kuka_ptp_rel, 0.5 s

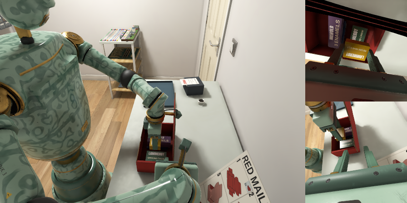R joints 63 41 -48 72 139 -98 -41, 549 -197 1043, -1 78 -62, 100 1 0, 39. L joints 65 -4 -62 73 101 -135 114, 473 -45 965, -1 0 -100, 1 -100 0, 59. Torso joints 378. Base. Camera 529 -556 1552, -10 80 -60, 99 11 -3

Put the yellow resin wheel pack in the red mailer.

R: PTP_REL {A1 -0.01, A2 0.01, A3 0.03, A4 -0.07, A5 0.06, A6 -0.05, A7 -0.06}
L: PTP_REL {A1 -2.21, A2 -1.18, A3 0.15, A4 -2.77, A5 -5.51, A6 3.78, A7 -4.41}
L: GRIP(57.1)
